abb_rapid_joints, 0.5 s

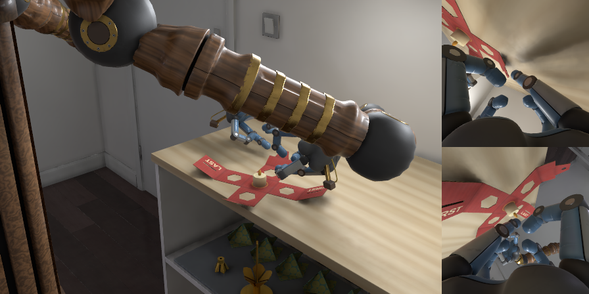R joints 49 66 -103 86 119 -64 -88, 624 -73 73, -27 73 -63, -22 59 78, 9, tips 0 3 177, 30 0 137, 0 32 137, -30 0 137. L joints 45 65 -100 70 119 -56 -82, 761 123 38, 1 -74 -67, -1 67 -74, 15, tips 0 0 179, 34 0 132, 0 -34 132, -34 0 132. Torso joints 433. Base. Camera -297 -961 725, 57 71 -42, 77 -64 -2
T_ROB_R: MoveAbsJ [48.9,65.7,-103.0,85.5,119.2,-64.2,-87.6], vmax, fine, tool0;
T_ROB_R: g_MoveTo 9.4;
T_ROB_R: Set_thumb [0.0,2.9,177.5];
T_ROB_R: Set_index [29.9,0.3,136.8];
T_ROB_R: Set_middle [0.1,31.9,137.3];
T_ROB_R: Set_ring [-30.1,0.1,136.6];
T_ROB_L: MoveAbsJ [44.7,65.2,-99.9,69.6,119.4,-55.5,-82.3], vmax, fine, tool0;
T_ROB_L: g_MoveTo 14.8;
T_ROB_L: Set_thumb [0.0,0.3,179.2];
T_ROB_L: Set_index [34.3,-0.2,132.4];
T_ROB_L: Set_middle [0.0,-34.1,131.9];
T_ROB_L: Set_ring [-34.4,0.0,131.9];
Set_torso [432.5];
Set_base [0.0,0.0,0.0];

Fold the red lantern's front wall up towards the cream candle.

T_ROB_R: MoveAbsJ [48.2,64.3,-103.3,84.7,118.2,-63.6,-88.0], vmax, fine, tool0;
T_ROB_R: g_MoveTo 14.3;
T_ROB_R: Set_thumb [0.0,0.0,178.4];
T_ROB_R: Set_index [34.0,0.3,132.2];
T_ROB_R: Set_middle [-0.1,33.9,132.5];
T_ROB_R: Set_ring [-34.6,0.1,131.7];
T_ROB_L: MoveAbsJ [43.1,63.3,-98.6,67.2,119.8,-55.8,-84.0], vmax, fine, tool0;
T_ROB_L: g_MoveTo 15.4;
T_ROB_L: Set_thumb [0.0,0.8,178.6];
T_ROB_L: Set_index [34.2,0.1,132.7];
T_ROB_L: Set_middle [0.0,-34.2,131.8];
T_ROB_L: Set_ring [-34.4,0.0,131.8];
Set_base [0.0,-0.2,0.0];
